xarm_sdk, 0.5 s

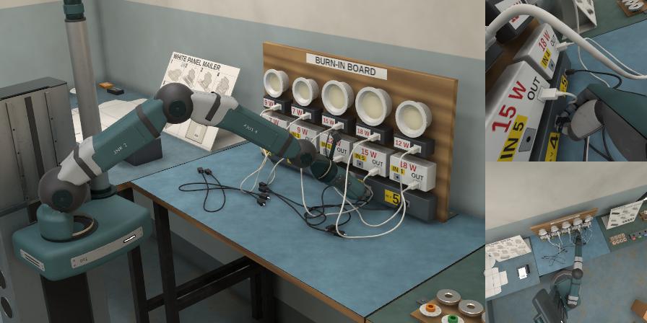R 461 677 47, -14 87 -46, 86 -12 -49, 2, tips 13 35 124, 16 59 125, 7 45 63. Base. Camera 1379 -685 802, -66 65 -38, 71 70 -5
arm.set_servo_cartesian([461.4, 677.4, 47.2, -133.5, -47.5, 44.4])
arm.set_gripper_position(14)
arm.move_thumb(13.1, 35.4, 123.9)
arm.move_index(15.6, 59.5, 125.4)
arm.move_middle(6.7, 44.6, 63.0)
base.move(0.0, 0.0, 0.0)

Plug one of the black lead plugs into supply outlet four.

arm.set_servo_cartesian([457.9, 688.6, 46.3, -133.3, -47.7, 44.6])
arm.set_gripper_position(0)
arm.move_thumb(18.6, 64.0, 111.5)
arm.move_index(21.4, 29.9, 111.1)
arm.move_middle(6.6, 44.6, 63.2)
base.move(0.0, 0.0, 0.1)
